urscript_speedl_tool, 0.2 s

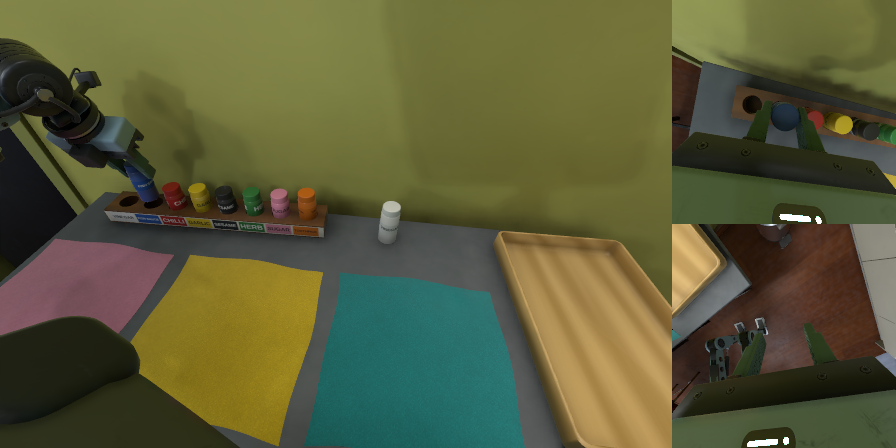R 489 264 -94, 0 100 0, 88 0 -48, 54. L -370 312 480, 5 91 42, 99 0 -11, 33. Base. Head 29 43. Camera 423, 0 68 73, 100 0 0

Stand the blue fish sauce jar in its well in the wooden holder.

speedl(in_tool([0.000, 0.000, 0.000, 0.00, 0.00, 0.00]), a=5) # right
rq_move(130) # right
speedl(in_tool([-0.001, 0.000, 0.007, 0.00, 0.00, 0.00]), a=5) # left
rq_move(191) # left
set_base([0.000, 0.000, 0.00])
set_head([0.00, 0.00])
